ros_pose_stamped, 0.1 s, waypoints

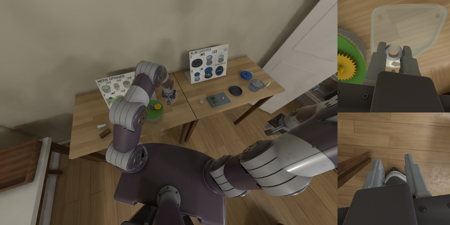R 337 -477 315, 23 -25 -94, -72 -70 1, 34. L 541 111 156, 22 -3 -98, 2 -100 4, 25. Base. Camera 9 12 871, 50 10 -86, 20 -98 0
right_pose: {position: {x: 0.3369, y: -0.4773, z: 0.3154}, orientation: {x: 0.908, y: -0.382, z: 0.157, w: 0.069}}
right_gripper: {position: 0.0338}
left_pose: {position: {x: 0.5410, y: 0.1107, z: 0.1561}, orientation: {x: 0.994, y: 0.010, z: 0.108, w: 0.018}}
left_gripper: {position: 0.0245}
base: {forward: 0.0000, left: 0.0000, turn_left: 0.000}

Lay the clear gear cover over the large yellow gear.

right_pose: {position: {x: 0.3370, y: -0.4769, z: 0.3154}, orientation: {x: 0.910, y: -0.378, z: 0.157, w: 0.068}}
left_pose: {position: {x: 0.5410, y: 0.1156, z: 0.1627}, orientation: {x: 0.990, y: 0.083, z: 0.111, w: 0.025}}
left_gripper: {position: 0.0003}
base: {forward: 0.0003, left: 0.0002, turn_left: 0.000}
